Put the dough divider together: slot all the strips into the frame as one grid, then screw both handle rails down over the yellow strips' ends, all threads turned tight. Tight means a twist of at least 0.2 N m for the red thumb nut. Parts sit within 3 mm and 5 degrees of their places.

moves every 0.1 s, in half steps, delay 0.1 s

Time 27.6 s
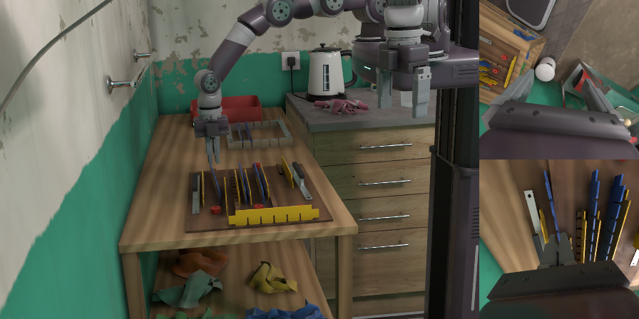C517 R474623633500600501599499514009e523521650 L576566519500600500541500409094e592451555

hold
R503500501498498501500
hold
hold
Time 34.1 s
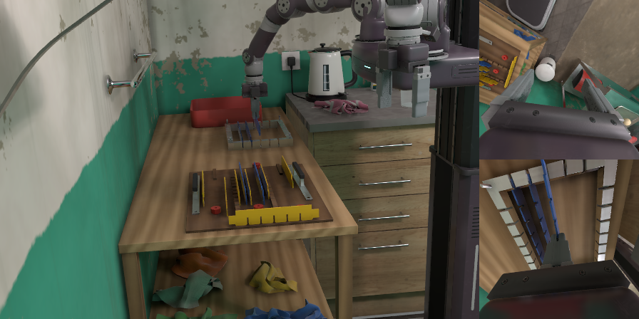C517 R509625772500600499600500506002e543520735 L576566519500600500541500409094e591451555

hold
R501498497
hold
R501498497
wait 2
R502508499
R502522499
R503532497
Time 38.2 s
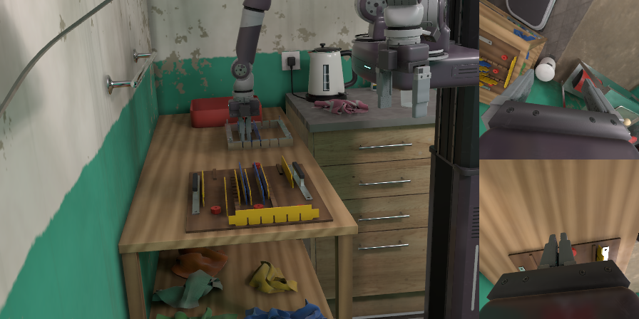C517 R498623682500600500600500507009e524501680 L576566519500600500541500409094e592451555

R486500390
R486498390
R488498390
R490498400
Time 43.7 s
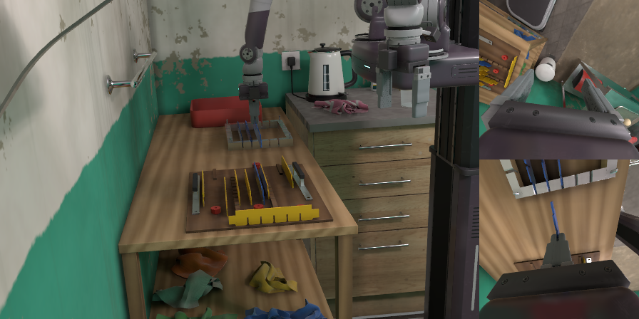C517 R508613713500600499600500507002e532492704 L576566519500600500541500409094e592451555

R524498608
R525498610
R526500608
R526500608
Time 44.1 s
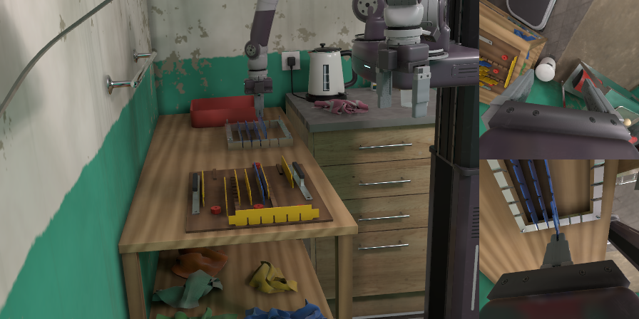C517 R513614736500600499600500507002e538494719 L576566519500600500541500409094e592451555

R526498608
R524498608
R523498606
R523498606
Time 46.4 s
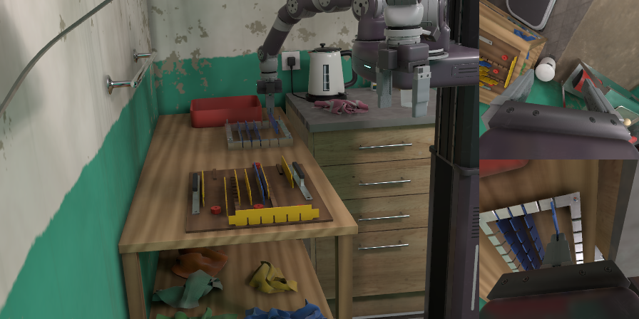C517 R524625785501600500600500506002e553521743 L576566519500600500541500409094e592451555

R503532497
R502536499
R502532499
R502524499
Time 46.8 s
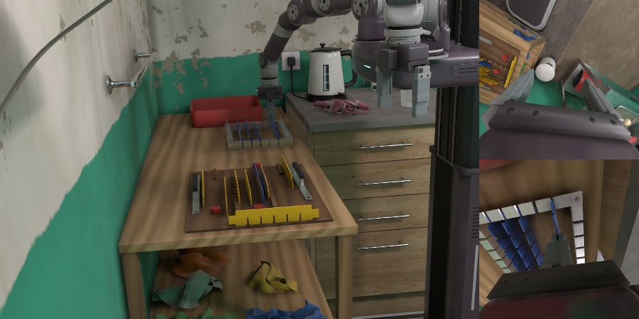C517 R525632785501600499600499507002e553530742 L576566519500600500541500409094e592451555

R502512499
hold
hold
hold
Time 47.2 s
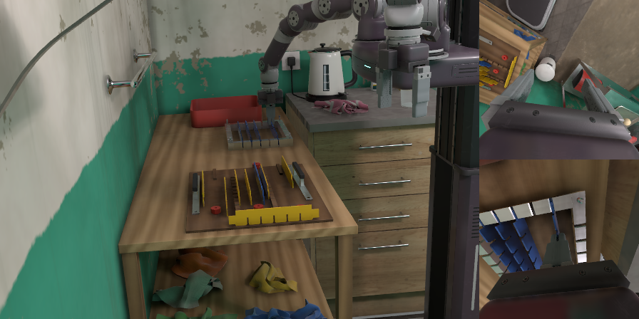C517 R525635785500600499600500507002e553532742 L576566519500600500541500409094e592451555

hold
R501500497500500500510
R501500497500500500507
R502498499
hold
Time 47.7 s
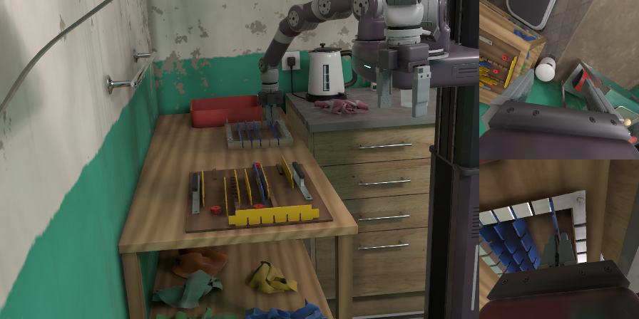C517 R525635785501600499600500507009e553532742 L576566519500600500541500409094e592451555

R502494499
R501484497
R501470497
R500450487
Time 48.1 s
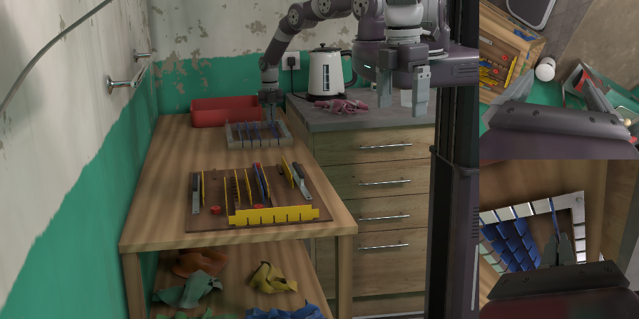C517 R525632785500600499600500507009e553528742 L576566519500600500541500409094e592451555

R498438471
R495452440
R494476413
R493492396
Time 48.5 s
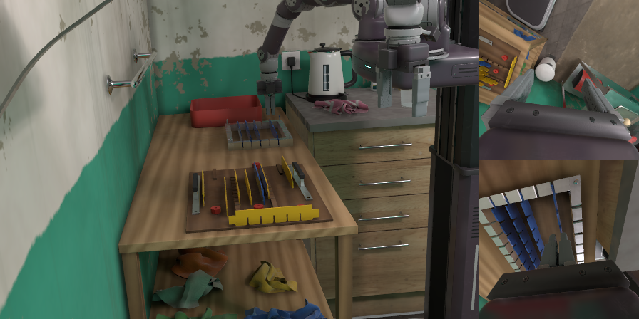C517 R524623776500600500600500507009e551515741 L576566520500600500541500409094e592451555

R493496392
R491498386e463458456 Le501500502
R492500388
R492500390500500500500
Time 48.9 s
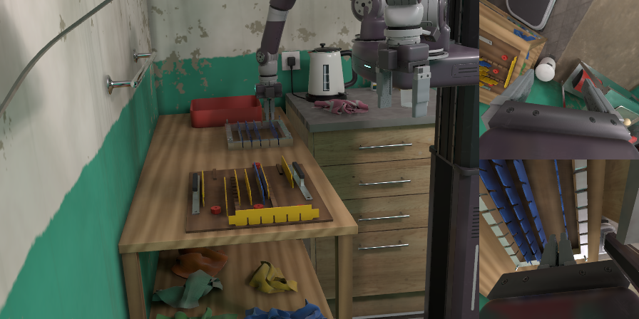C517 R522623753500600500600500507009e544504732 L576566519500600500541500409094e592451555

R491498386
R492498388
R493500386
R491500386
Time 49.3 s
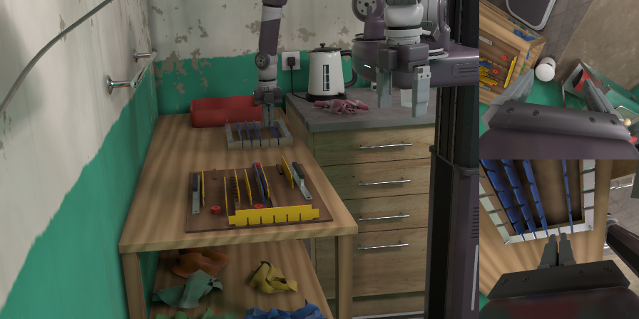C517 R519623726500600501600500507009e535499716 L576566519500600500541500409094e592451556

R490498389
R491498386
R491500386
R490500389
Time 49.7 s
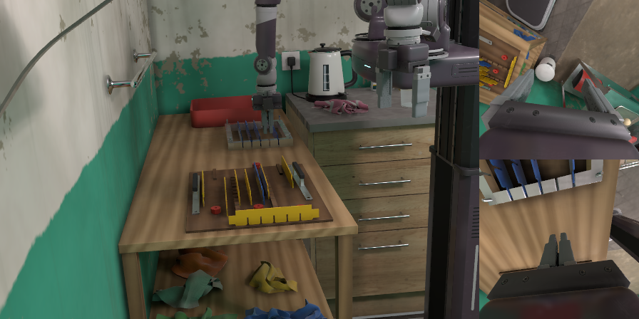C517 R517623702500600500600500507009e528497698 L576566519500600500541500409094e592451556

R492498388
R489498387
R488498390
R487498388
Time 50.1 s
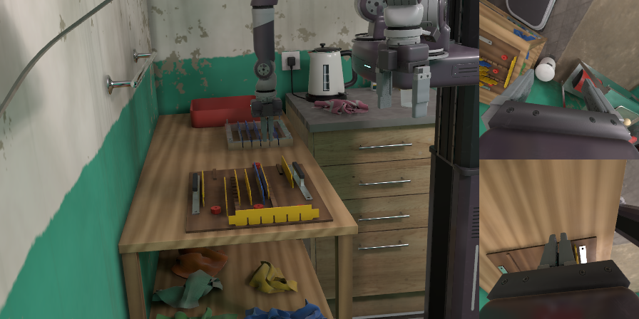C517 R516623682500600500600500507009e526497683 L576566519500600500541500409094e592451556

R489498387
R487498388
R487496388
R489498385
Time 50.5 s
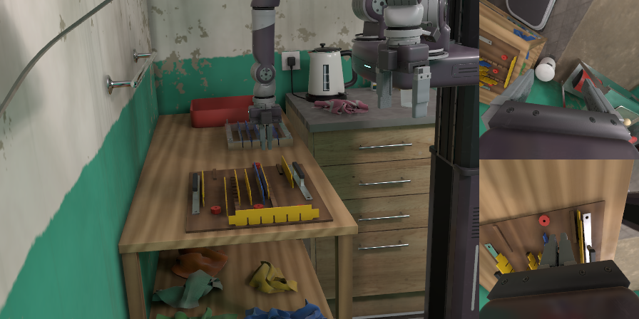C517 R513623655500600501600500507009e527497658 L576566519500600500541500409094e592451556

R491498386
R492498388
R492498388
R492498388
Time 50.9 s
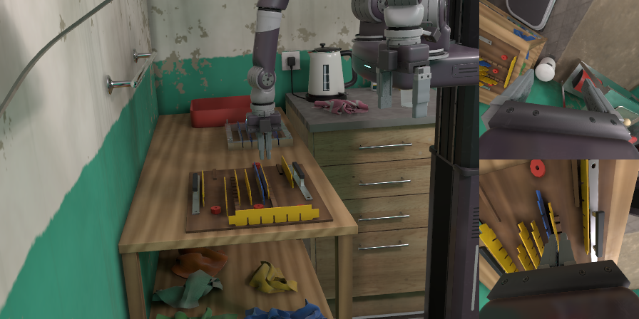C517 R511623631500600501600500507009e532500641 L576566519500600500541500409094e592451556

R492498388
R492498390
R491498393
R493498405
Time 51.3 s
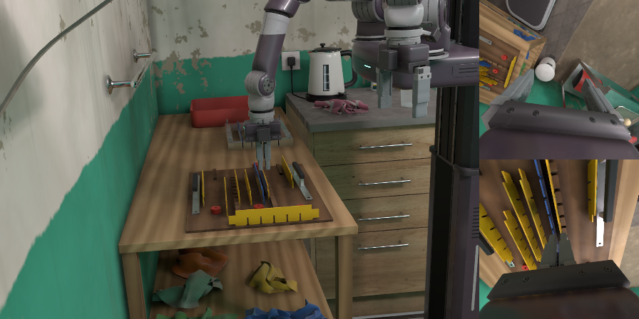C517 R508622608500600501600500507009e538506629 L576566519500600500541500409094e592451556

R496500423
R497504450
R499508475
R499506492
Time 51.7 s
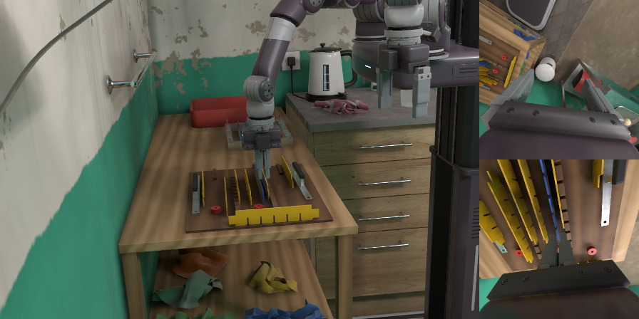C517 R507624596500600501600500507009e540512624 L576566519500600500541500409094e592451556

hold
R500498500
hold
R503500501
R499512503
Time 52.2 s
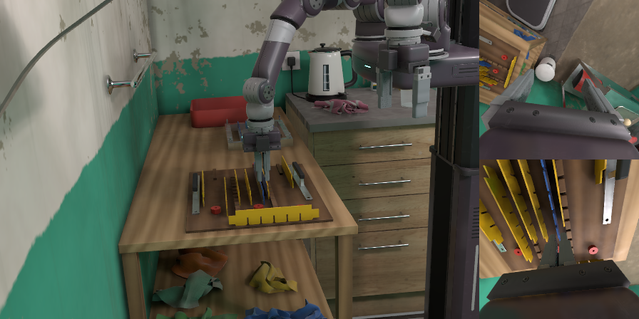C517 R507624595500600500600500507009e540513624 L576566519500600500541500409094e592451556

R497524503
R497532503
R499534503
R501526504498498501500
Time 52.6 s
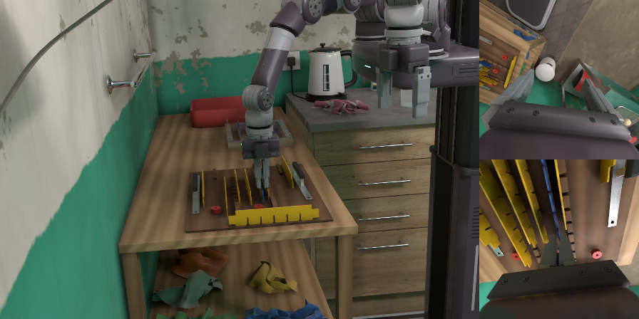C517 R506631595500600501600500507009e539519624 L576566519500600500541500409094e592451556

R503514503
R503504501500500500500
hold
hold
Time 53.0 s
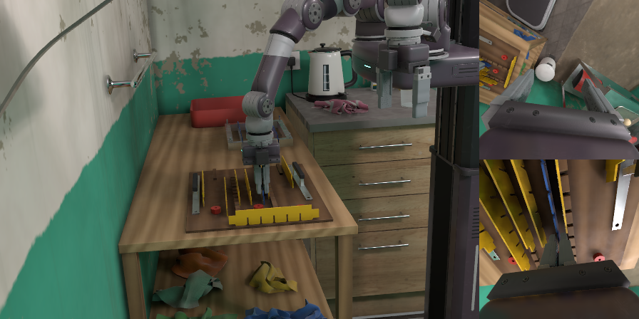C517 R506633595500600500600500507009e539521624 L576566519500600500541500409094e592451556

R501498504500500500491
hold
hold
hold
